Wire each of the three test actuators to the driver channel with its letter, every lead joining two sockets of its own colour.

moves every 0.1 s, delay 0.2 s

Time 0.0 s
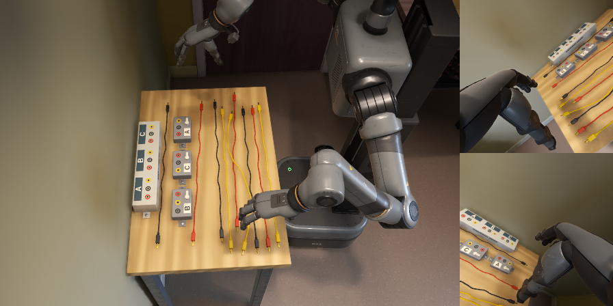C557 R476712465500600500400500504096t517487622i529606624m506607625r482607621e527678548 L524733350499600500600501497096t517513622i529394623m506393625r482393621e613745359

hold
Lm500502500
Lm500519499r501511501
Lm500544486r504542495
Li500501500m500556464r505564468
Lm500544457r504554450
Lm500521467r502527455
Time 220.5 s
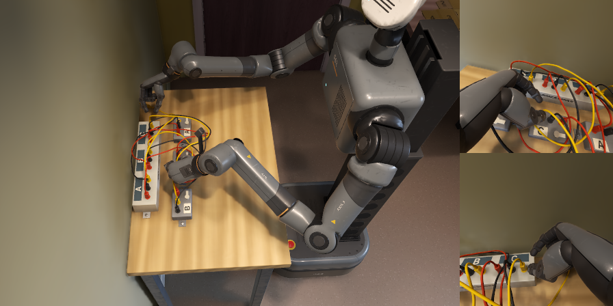C557 R433769466492582443403507524006t516531623i525562625m506544574r487540565e544755510 L459767411483577562587483546006t517469623i525438625m506456575r487459568e562756346

R502492511512490509500 L514472497492511499500
R502494513512490508500 L512476497493509499500
R502495513512490508500 L509483498495507500500
R502496513512490508500 L505489499497505500500
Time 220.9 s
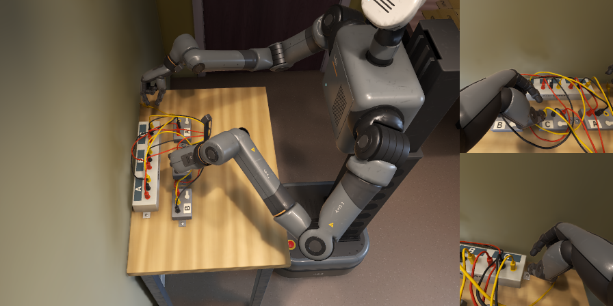C557 R433765472489590457401492508006t516531623i525562625m506544574r487540567e545753516 L466754409494584553594486532006t517469624i525438625m506456575r487460567e557749340

R501497513511490508500 L503495499
R501497513512490508500
R501499513512490508500
R500501512512490508500
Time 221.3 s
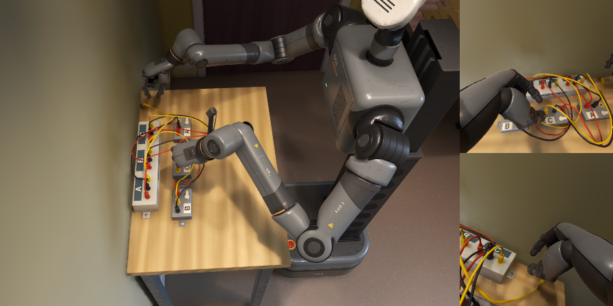C557 R434763478483594472403479490006t516531623i525562625m506544574r487540567e547750523 L468750408497586550595488527006t517469624i525438625m506456575r487460567e556748339

R498504510512489508500
R497507508512489509500
R497510508512490509500
R497512507512490508500
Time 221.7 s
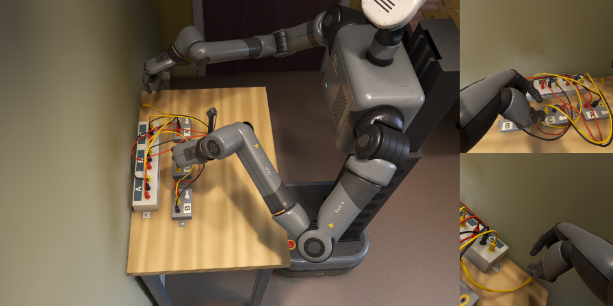C557 R433764483476596485408472472006t516531623i525562625m506544574r487540567e548749527 L468750408497586550595487527006t517469624i525438625m506456575r487460567e556748339

R496512507512490508500
R496512506512490508500
R496512506512490508500
R496512505511490508500
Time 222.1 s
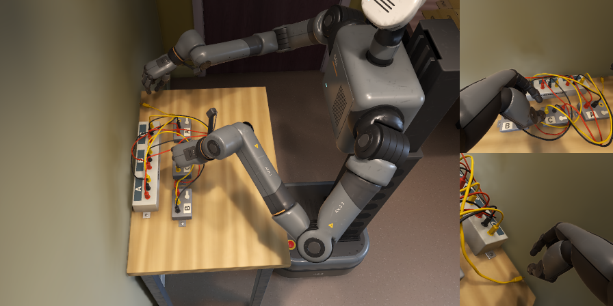C557 R431769486464593497418467453006t516531623i525562625m506544574r487540567e549747531 L468750408497586550595487527006t517469624i525438625m506456575r487460567e556748339

R496512505511490509500
R496514503512490508500
R495514502512490508500
R494513501512490509500
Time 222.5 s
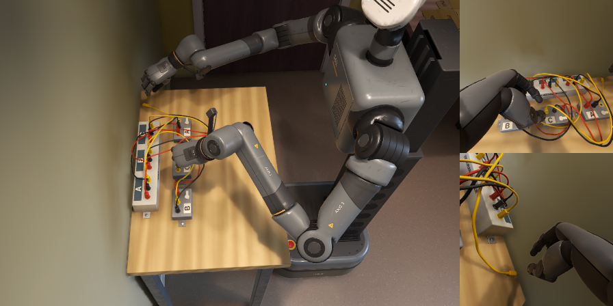C557 R429774489452587507431467435006t516531623i525562625m506544574r487540567e550745534 L468750408497586550595487527006t517469624i525438625m506456575r487460567e556748339

R495515500512490508500
R494515500512491508500
R494514501510492507500
R495514500507493505500
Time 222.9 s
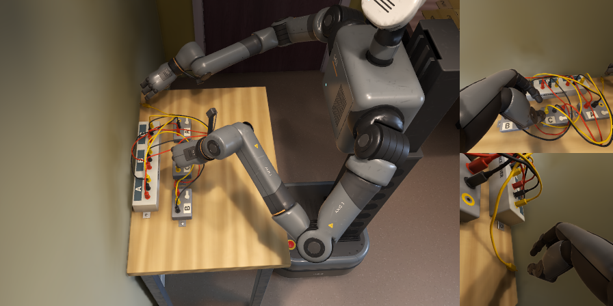C557 R426781490438577515448474418006t516531623i525562625m506544574r487540567e549743535 L468750408497586550595487527006t517469624i525438625m506456575r487460567e556748339

R495512501505496503500
R496508501503498502500
R499504500 L500500500
hold
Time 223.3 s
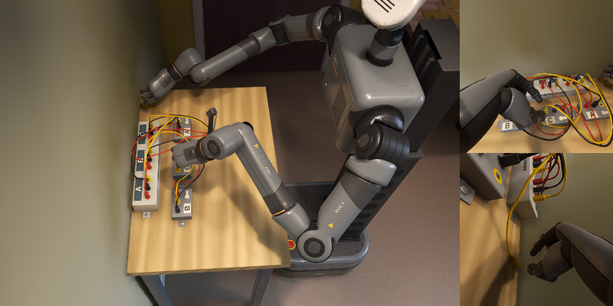C557 R423786491432571517457480412006t516531623i525562625m506544574r487540567e547741534 L468750408497586550595487527006t517469624i525438625m506456575r487460567e556748339

hold
R500500500
R500501500
R499506499500501500500
R499512499500502500500
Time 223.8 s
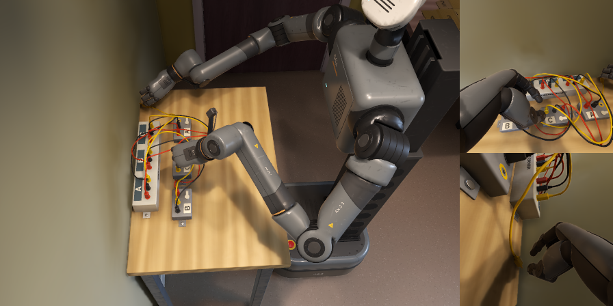C557 R423787491431571517458480412006t516531623i525562625m506544574r487540567e547742534 L468750408497586550595487527006t517469624i525438625m506456575r487460567e556748339

R500515500
R500516500500501500500
R500513501
R500508500
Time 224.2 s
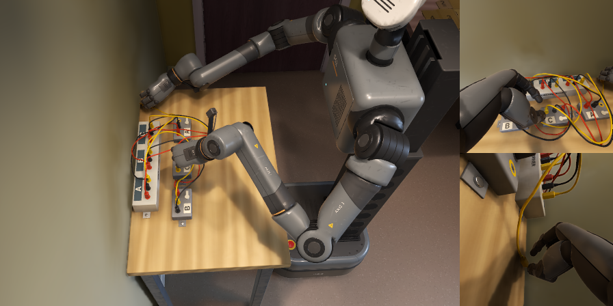C557 R422792490432571518456480413006t516531623i525562625m506544574r487540567e547745531 L468750408497586550595487527006t517469624i525438625m506456575r487460567e556748339

R500504500
Rt502499500
hold
Rt502502500i500498500
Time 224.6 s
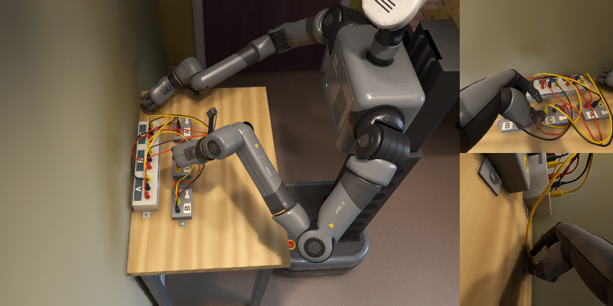C557 R422794490431570518456480413005t515531623i525562625m506544574r487540567e547746530 L468750408497586550595488527006t517469624i525438625m506456575r487460567e556748339

Rt502504500i500496500
hold
Ri499495500
R500504501t501503501i500494500
Rt501499500i500497499
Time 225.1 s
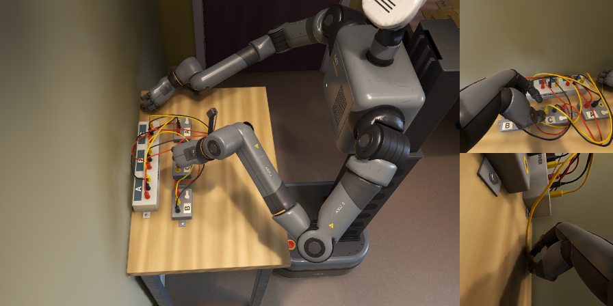C557 R422794490431570518456479413002t516534623i525560625m506544574r487540567e547746530 L468750408497586550595488527006t517469624i525438625m506456575r487460567e556748339

Rt501504499i500494498r500500499
Rt501509496i499489495m500500497r500500497
Rt502513496i499485494
Rm500500497r500500497
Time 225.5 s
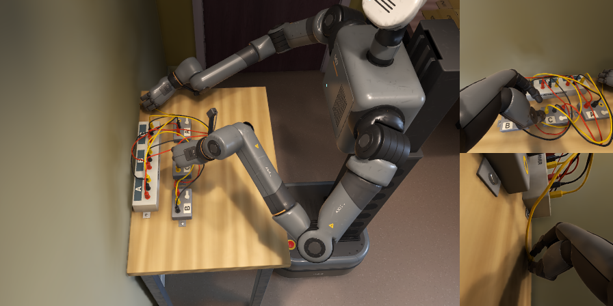C557 R422794490431570518456479413000t517535623i525559625m506544574r487540566e547746530 L468750408497586550595488527006t517469624i525438625m506456575r487460567e557748339

R501504502i499485494m500500497r500500497
Rm500500497r500500497
Rm500500497r500500497
R501503502t503512496i499484494m500500497r500500497 L500500500
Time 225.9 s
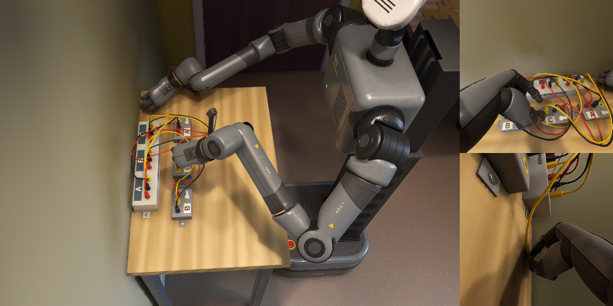C557 R422794490431570518456479413000t516536623i524558625m506544570r487540562e547746530 L468750408497586550595488527006t517469624i525438625m506456575r487460567e557748339

R502499502 L503501496499501500500
R504494501499501498500t503513496m500500497r500501497 L508502491498502501500
R506487500497503497500 L515503484497504503500
R507482499494505496500t504509498i499489496m500500497 L521504477497505505500
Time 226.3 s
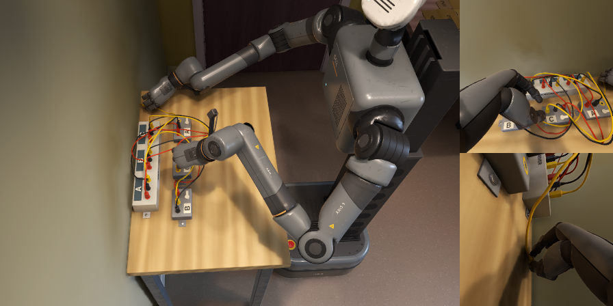C557 R423794490432571518455479413000t515536623i524557625m506544567r487540559e547746530 L469751407497587549596488526006t517469624i525438625m506456575r487460567e557748338

R508481499492507495500t504505499i500493498m500501498r500501499 L527506470496507506500
R507482499490508493500 L530508465495508506500
R507485500489509492500r500501500 L531509465495508506500
R507486502488509492500 L530511467495508506500
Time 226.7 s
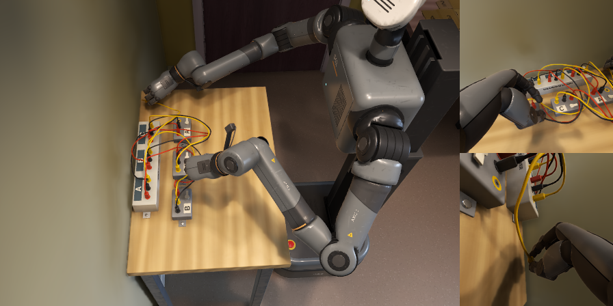C557 R427786490440579516445474421000t516535623i524557625m506545564r487542557e550747532 L481753394494590544599498517006t517469624i525438625m506456575r487460567e576747327

R508487504488510492500 L529517472495509506500
R509487504488510491500 L527523476495509506500
R509488503488510491500 L525529480495508506500
R508488502488510492500 L524534483495507506500
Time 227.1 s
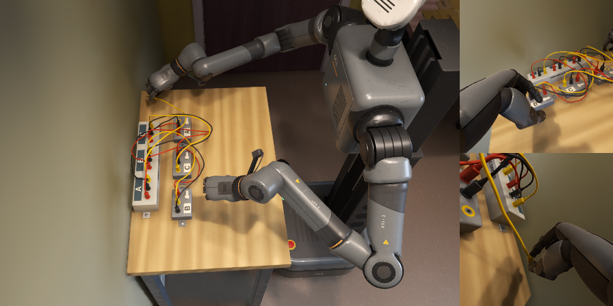C557 R430781491453588508430469436000t516535623i524557625m506545564r486542557e553748532 L494761381491592538600508503006t517469624i525438625m506456575r487460567e600742321

R509489502488510492500 L521534487495507505500
R509488503488510491500 L517530489496506504500
R509488502488509491500 L512522493497504503500
R509490501488509492500 L508514495498503502500
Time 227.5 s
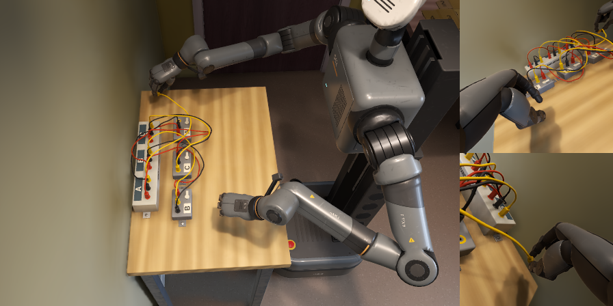C557 R434776492464593499419468451000t516535623i524557625m506545564r486542557e554749532 L502773376487594532599516493006t517469624i525438625m506456575r487460567e614738322

R510493500488510492500 L504507498
R512494499488510491500
R512495497488510491500
R513497496488510492500
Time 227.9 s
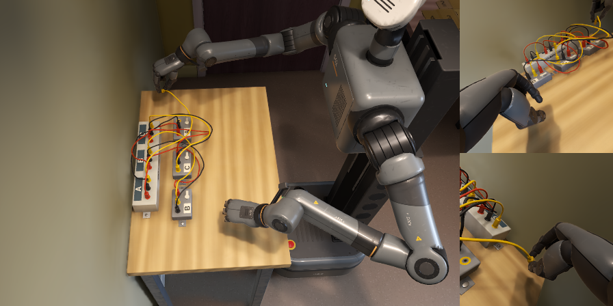C557 R439772491475596486409472470000t516535623i524557625m506545564r486542557e556751531 L505779374486594531598518489006t517469624i525438625m506456575r487460567e619736323

R513499496488509492500
R513498496488509492500
R513499495488510491500
R512500494488510491500
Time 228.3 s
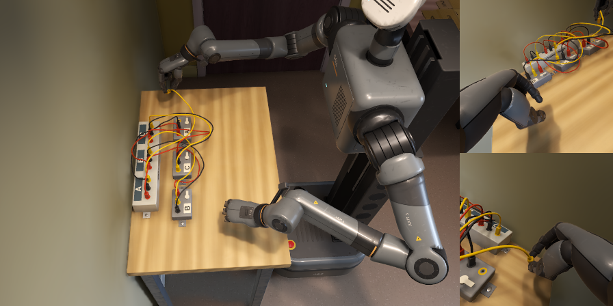C557 R446771489486594470402482490000t516535623i524557625m506545564r486542557e560754528 L505779374486594531598518489006t517469624i525438625m506456575r487460567e619736323

R510502492488509492500
R508504492488509492500
R505506490488510491500
R504509489488510491500
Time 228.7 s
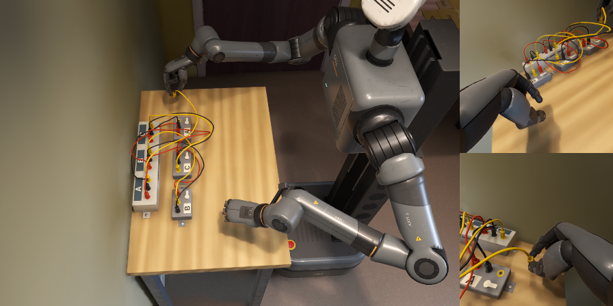C557 R450771486491589456400493505000t516535623i524557625m506545564r486542557e563757526 L505779374486594531598518489006t517469624i525438625m506456575r487460567e619736323

R503510488488509492500
R503510488488509492500
R503509487489509493500
R503509485491507494500
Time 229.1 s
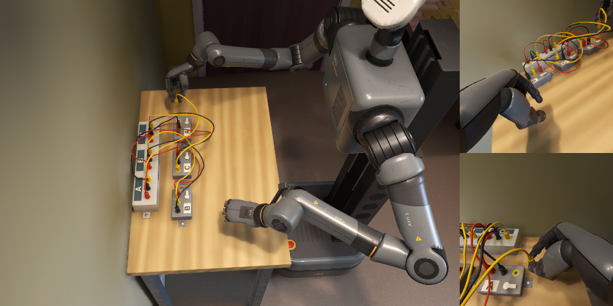C557 R452775481495581441402509520000t516535623i524557625m506545564r486542557e564760520 L505779374486594531598518489006t517469624i525438625m506456575r487460567e619736323

R502509484494505495500
R502507485496503497500
R501505489
R501503492
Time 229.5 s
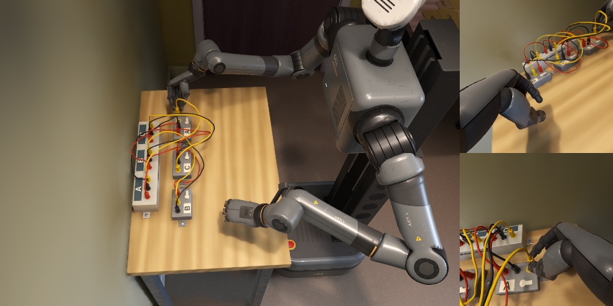C557 R454779473496573432406521528000t516535623i524557625m506545564r486542557e565764513 L505779374486594531598518489006t517469624i525438625m506456575r487460567e619736323

R500501496
R500500499
R500500500
hold
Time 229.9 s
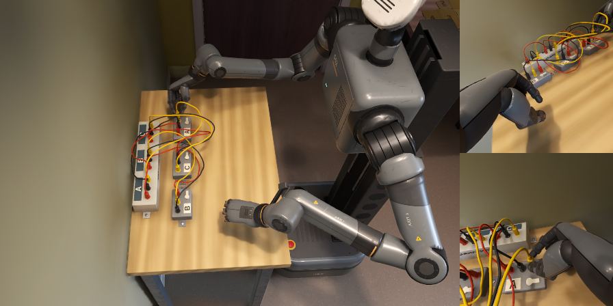C557 R454780471496573432406521528000t516535623i524557625m506545564r486542557e565764512 L505779374486594531598518489006t517469624i525438625m506456575r487460567e619736323

hold
R500502500501501500500
R499503500
R499504500501500500500
R500504500
R500505500t501507498i499493497m500500501
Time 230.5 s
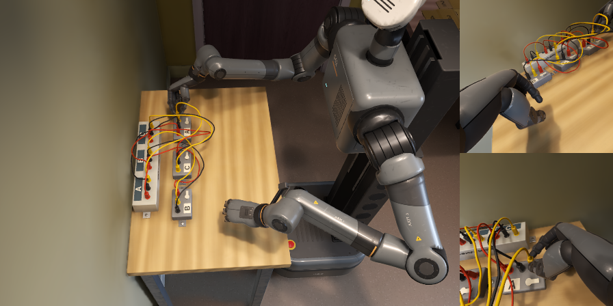C557 R454781471495574433406520529000t516535623i524557625m506545564r486542557e566764512 L505779374486594531598518489006t517469624i525438625m506456575r487460567e619736323

R501505500
hold
Rt502508498
Rt502509497i499491497m500500499
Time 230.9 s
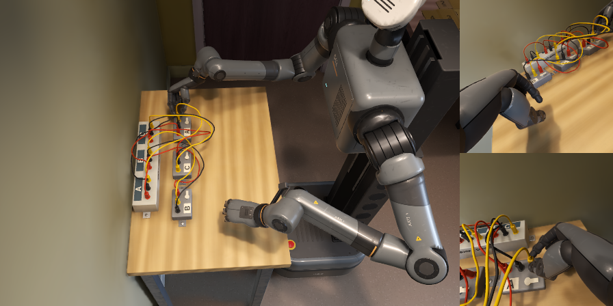C557 R454782471495574433406520529000t516535623i524557625m506545564r486542557e566764512 L505779374486594531598518489006t517469624i525438625m506456575r487460567e619736323

Rt502508498i499493498
R499501500500499500500t502511496i499490496
R499503500500496500500t503517494i498483493m500499501
R499505499500493500500t504524490i498476488
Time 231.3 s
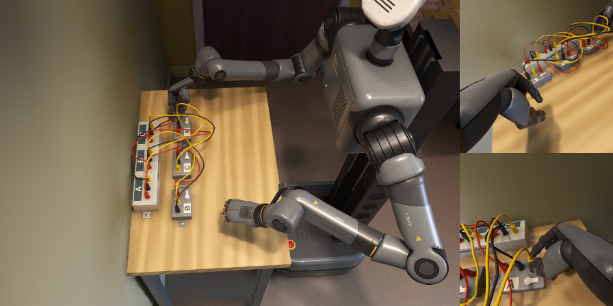C557 R454782471495574433406520528000t516535623i524557625m506545564r486542557e566764512 L505779374486594531598518489006t517469624i525438625m506456575r487460567e619736323

R498508499500491499500t505526489i498474487m500499500
R498511499500492499500t506527488i498473486m500500499
R499512499500502500500m500501499
R502511499500513500500
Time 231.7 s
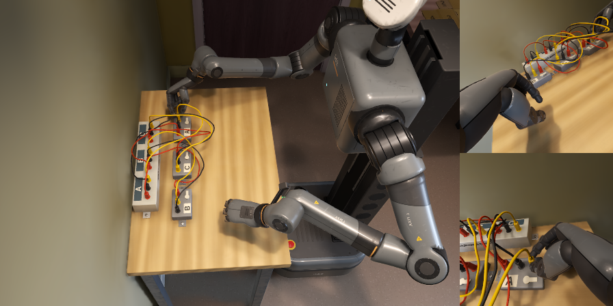C557 R454784471503574433404520517000t514537622i524556624m506544564r486542557e563763514 L505779374486594531598518489006t517469624i525438625m506456575r487460567e619736323

R503511498500518499500
R503510498501516499500
R500506499501504500500t511526489r500501499 L499500500
R498506499500491499500
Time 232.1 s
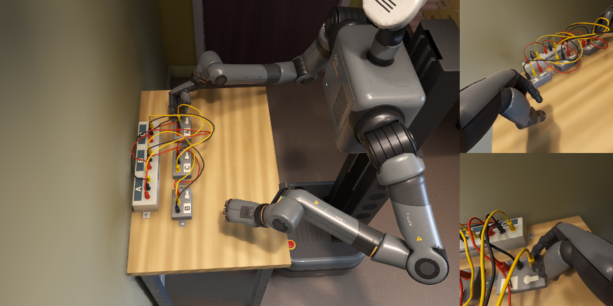C557 R454786471489574434409520538000t510538622i524555624m506545563r486542557e569766508 L505779374486594531598518489006t517469624i525438625m506456575r487460567e619736323

R498506500500490499500
Rt513526489
hold
hold
